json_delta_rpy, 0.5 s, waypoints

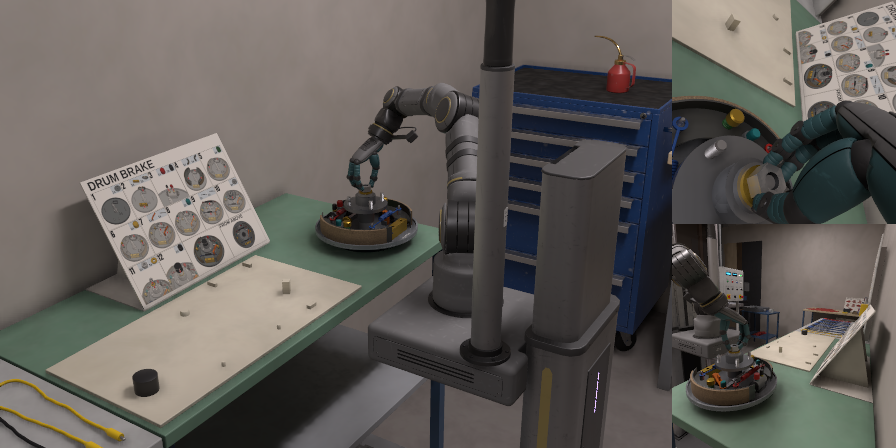R 465 -247 1004, 0 0 -100, 46 89 0, 18, tips 12 20 104, 21 51 105, 5 51 105. Base. Camera -596 1320 1689, 55 -74 -38, -81 -58 -3

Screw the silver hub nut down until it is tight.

{"arm": {"position": {"x": -2.3, "y": -0.8, "z": -0.6}, "rotation": {"roll": -0.1, "pitch": 0.7, "yaw": -73.9}, "grip": 0.04, "thumb": {"thumb_x": 2.2, "thumb_y": 15.4, "thumb_z": -4.0}, "index": {"index_x": -1.6, "index_y": -8.5, "index_z": -3.2}, "middle": {"middle_x": -0.1, "middle_y": -7.2, "middle_z": -3.1}}, "base": {"forward": -0.1, "left": -0.4, "turn_left": 0.0}}
